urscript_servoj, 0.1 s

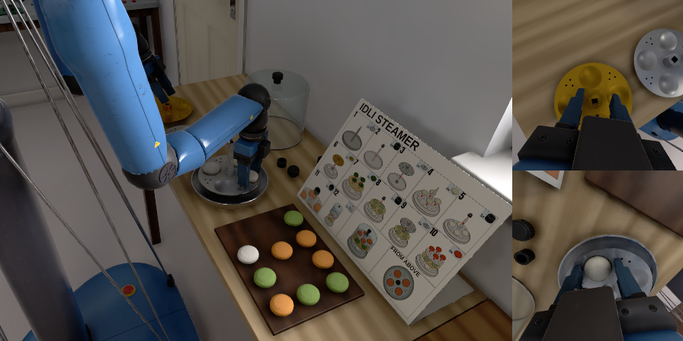R joints -27 5 90 0 -95 82, 430 -40 47, 0 0 -100, -82 -57 0, 57. L joints 55 -3 97 30 -96 -92, 359 421 63, 38 -32 -87, -64 -77 0, 46. Torso joints 731. Base. Camera 16 -785 744, 39 68 -63, 88 -47 5
servoj([-0.4648, 0.0960, 1.5705, 0.0028, -1.6665, 1.4242]) # right
rq_move(102) # right
servoj([0.9612, -0.0514, 1.6935, 0.5253, -1.6746, -1.6106]) # left
rq_move(130) # left
set_torso([0.731])
set_base([0.000, 0.000, 0.0000])

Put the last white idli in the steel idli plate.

servoj([-0.4616, 0.0908, 1.6168, 0.0027, -1.7076, 1.4211]) # right
rq_move(94) # right
set_base([0.000, 0.000, -0.0001])
